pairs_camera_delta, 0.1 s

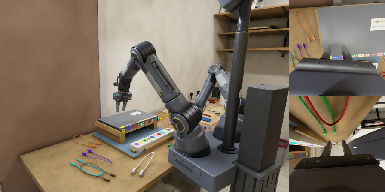R 221 250 1123, -56 69 -46, 74 16 -66, 35. L -153 88 1183, -18 90 40, 79 -11 61, 36. Base. Camera 543, 2 -98 -21

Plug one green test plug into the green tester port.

R: position x=-3 y=+4 z=-1 rotation rx=+0.0 ry=+0.2 rz=+0.0 | L: position x=+0 y=+0 z=+0 | base forward=+0 left=+0 turn_left=+0.0
